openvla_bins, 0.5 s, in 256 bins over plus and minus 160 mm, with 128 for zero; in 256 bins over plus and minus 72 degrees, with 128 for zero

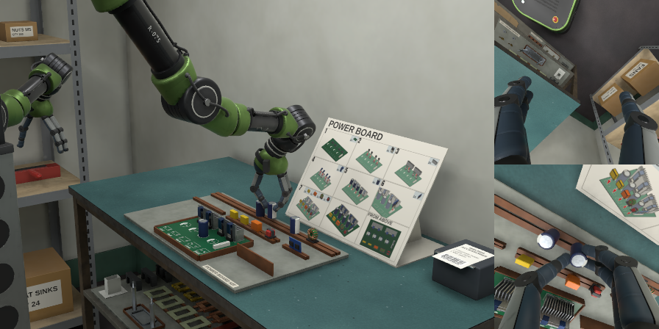R 64 105 1741, 2 95 30, 94 9 -34, 15, tips 0 -16 145, 12 16 146, -12 16 147. L -602 -57 1914, 0 96 28, -94 -10 34, 126, tips 0 75 145, 12 -74 147, -12 -74 147. Base. Camera 654, 0 -96 -28

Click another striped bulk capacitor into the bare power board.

100 116 113 145 101 84 0 128 131 126 128 125 126 128 125 127 128 128 128 128 128 128 255 128 128 128 128 128 128 128 128 128 128 128 128
